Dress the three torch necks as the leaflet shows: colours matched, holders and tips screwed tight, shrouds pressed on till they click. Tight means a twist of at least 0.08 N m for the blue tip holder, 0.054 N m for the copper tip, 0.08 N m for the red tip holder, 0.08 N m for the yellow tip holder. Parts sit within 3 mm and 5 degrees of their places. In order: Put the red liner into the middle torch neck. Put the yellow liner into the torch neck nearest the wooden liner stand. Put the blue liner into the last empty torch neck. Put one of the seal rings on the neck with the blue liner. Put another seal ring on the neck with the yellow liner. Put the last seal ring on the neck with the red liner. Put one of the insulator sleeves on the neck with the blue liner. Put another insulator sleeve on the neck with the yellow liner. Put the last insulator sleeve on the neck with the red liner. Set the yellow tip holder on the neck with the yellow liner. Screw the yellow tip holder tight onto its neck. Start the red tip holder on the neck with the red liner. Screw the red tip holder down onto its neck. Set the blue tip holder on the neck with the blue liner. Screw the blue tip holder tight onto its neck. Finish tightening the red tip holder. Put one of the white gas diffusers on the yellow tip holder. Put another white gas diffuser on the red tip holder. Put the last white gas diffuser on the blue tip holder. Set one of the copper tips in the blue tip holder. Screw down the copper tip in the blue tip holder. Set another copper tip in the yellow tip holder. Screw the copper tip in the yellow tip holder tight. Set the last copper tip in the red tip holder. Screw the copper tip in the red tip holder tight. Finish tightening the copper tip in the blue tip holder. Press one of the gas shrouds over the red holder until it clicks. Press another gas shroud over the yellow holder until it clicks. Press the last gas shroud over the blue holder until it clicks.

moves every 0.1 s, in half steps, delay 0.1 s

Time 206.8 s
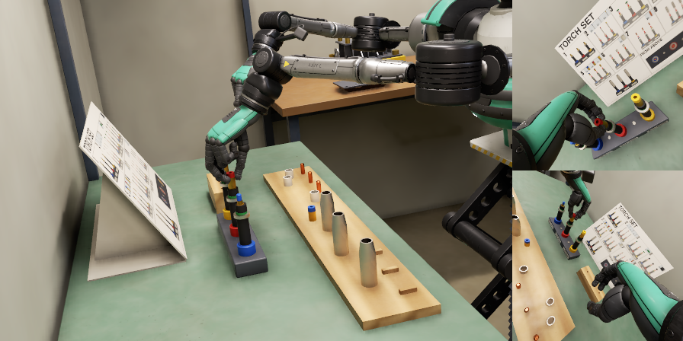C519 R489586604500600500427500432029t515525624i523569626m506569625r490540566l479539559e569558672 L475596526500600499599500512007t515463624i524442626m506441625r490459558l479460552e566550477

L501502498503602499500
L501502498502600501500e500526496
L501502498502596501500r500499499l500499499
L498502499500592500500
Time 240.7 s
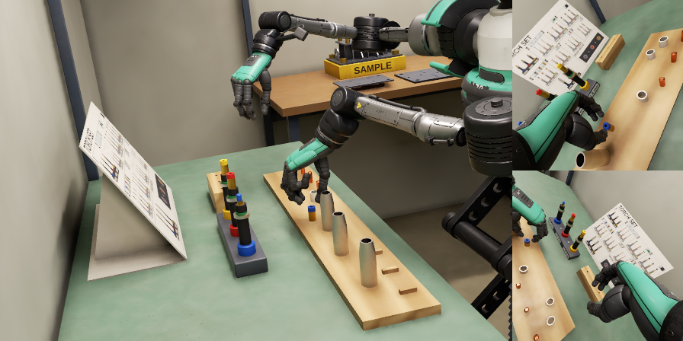C519 R489586604500600500427500432029t515525624i523569626m506569625r490540566l479539559e569558672 L512619539500600500595500470023t515472624i524435625m506434625r490459566l479461559e578570458

L502530501t500498500m500501500
L500520500t500495499i500503500m500502500r500500498l500499499
L502510501t500497500i500504500m500504500r500500501l500500501
L502504501t500497500i500505500r500500501l500500501
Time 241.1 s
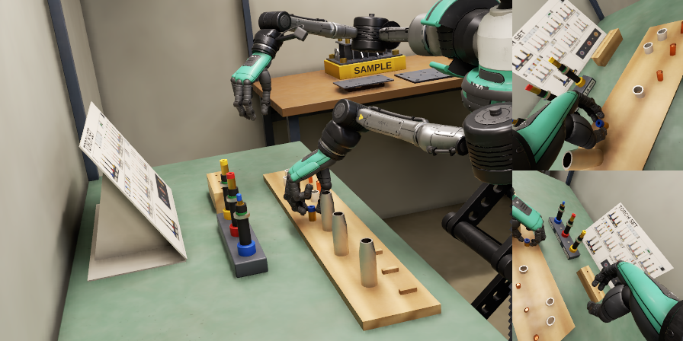C519 R489586604500600500427500432029t515525624i523569626m506569625r490540566l479539559e569558672 L512624539500600500595500470015t515467624i524438625m506437625r490459565l479461559e579573458

Lt500498501i500504500m500504501l500500501
Li500505500m500504500
Lt500502500i500505500m500505500
Lt500498499i500501499m500501499
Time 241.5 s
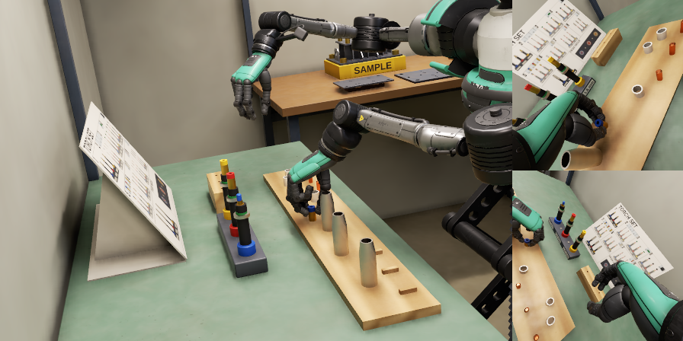C519 R489586604500600500427500432029t515525624i523569626m506569625r490540566l479539559e569558672 L512624540500600500595500470010t515466625i524442626m506441626r490459566l479461560e579574458

Lt500492498i499502499m500502499r500500499l500500499
Lt501486496i499502498m500502498r500500497l500500497
Lt501487496i499505498m499504498l501500497
L500496500i499506498m499505498r500500497
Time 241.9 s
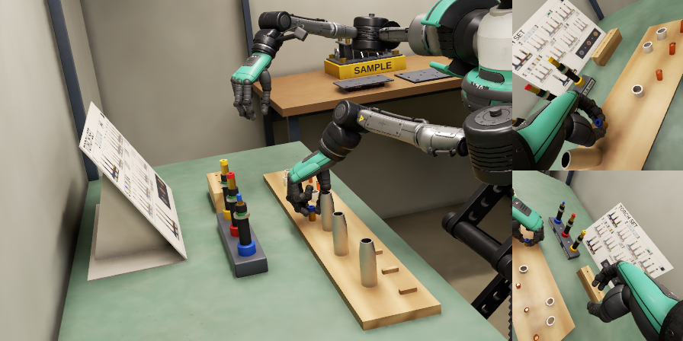C519 R489586604500600500427500432029t515525624i523569626m506569625r490540566l479539559e569558672 L512624539500600500595500470008t515465624i524442625m507441625r490459564l479461558e579574458

L500484500t501490497m499506498r500500497l501499498e496486500
L498466499498498499500l500500498
L494440493498488499500r500500497l500500498
L490420488500480500500r499500497l500500498
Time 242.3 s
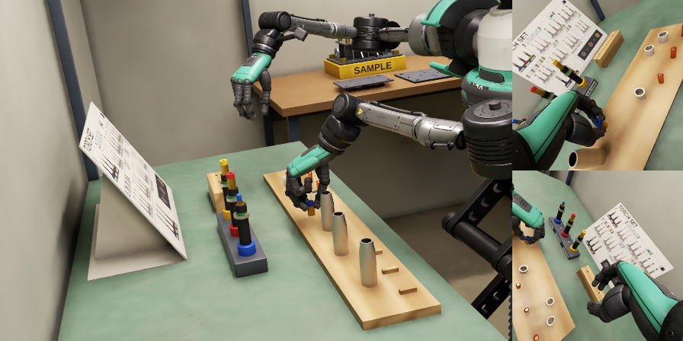C519 R489586604500600500427500432029t515525624i523569626m506569625r490540566l479539559e569558672 L512620539500600500596500472007t516464624i524443625m505442625r491459561l479460555e578571458

L480422480500472500500
L474436473500466500500t500490497r500499497l500499498
L470450467500462500500e487470512
L468460466500462500500
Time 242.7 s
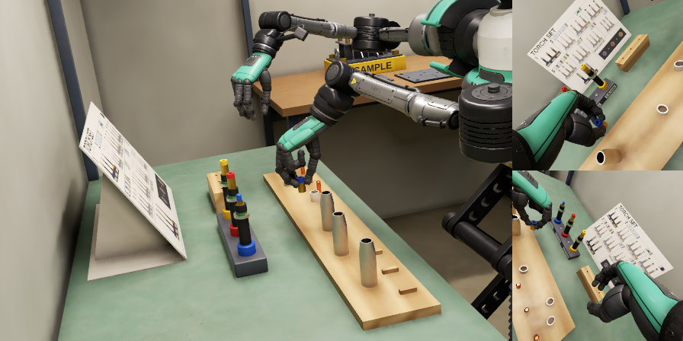C519 R489586604500600500427500432029t515525624i523569626m506569625r490540566l479539559e569558672 L508605535500600500600500493007t516464624i524443625m505442625r490459558l479460553e576566459

L468468465498464499500r499499499l500499499
L468472465498464499500
L468474465500464500500
L468474466500464500500r500499499l500499499
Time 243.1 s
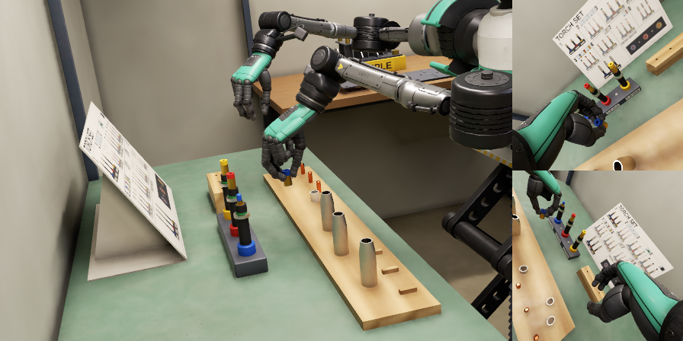C519 R489586604500600500427500432029t515525624i523569626m506569625r490540566l479539559e569558672 L501598527500600500598499520007t515464624i524443625m505442625r490458557l478459552e574561462

L467474464500462500500
L466476466498462499500
L467476464497464501500
L468474466499464502500
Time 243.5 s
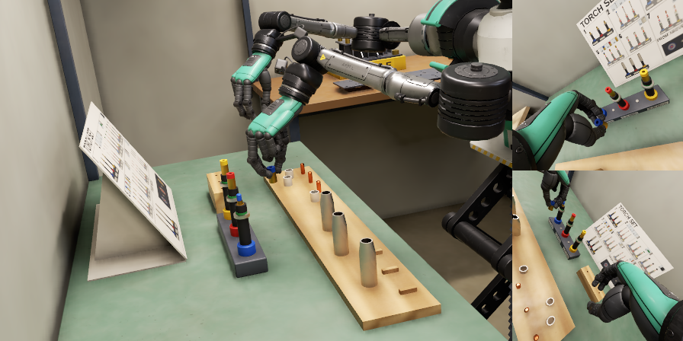C519 R489586604500600500427500432029t515525624i523569626m506569625r490540566l479539559e569558672 L494593520501600501589499545007t515464624i524443625m505442625r490457556l478458551e571559466

L468476465500464500500e486478525
L468476465500464500500
L468478465497464501500
L468482466497462501500
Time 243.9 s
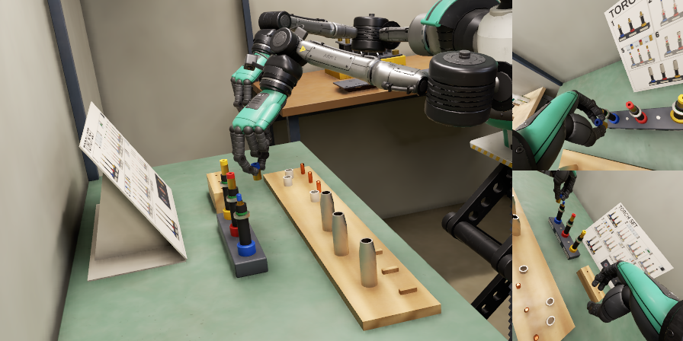C519 R489586604500600500427500432029t515525624i523569626m506569625r490540566l479539559e569558672 L487588512501600501574499567007t515464624i524443625m505442625r490457556l478458551e568555471

L468490466500464500500
L470500467500468500500
L476512474499478502500
L484520481
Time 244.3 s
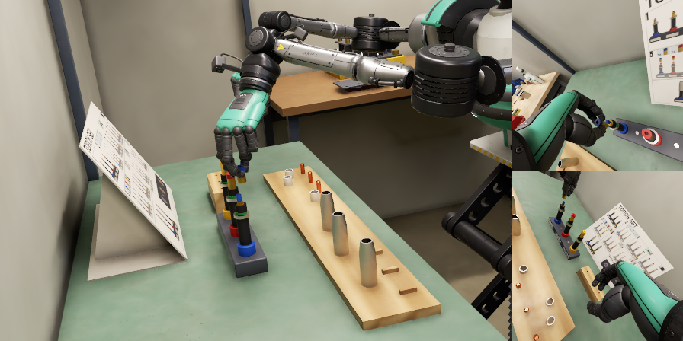C519 R489586604500600500427500432029t515525624i523569626m506569625r490540566l479539559e569558672 L481587505501600501556499583007t515464624i524443625m505442625r490457556l478458551e565553478

L491516490
L497506497500500500500
Lt499491497i498506498m501506497
L502500501
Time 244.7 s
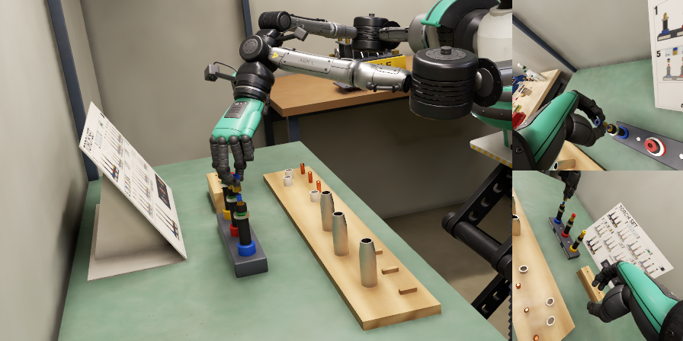C519 R489586603500600500427500432029t515525624i523569626m506569625r490540566l479539559e569558672 L479590503500600501554499584007t515464624i524443625m505442625r490457556l478458551e564554480

hold
hold
hold
L502504501495500502500
